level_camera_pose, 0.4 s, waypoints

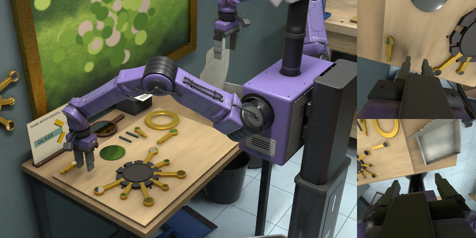R 171 701 1648, 0 100 0, 62 0 78, 94. L -322 970 1309, 2 100 0, 89 -2 -45, 32. Base. Camera 1035, 0 52 86, 100 1 0
R543675662500600500562500578094 L420743577502600500589498455032 B500500500

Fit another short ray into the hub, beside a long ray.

L402745587501600500586499449032
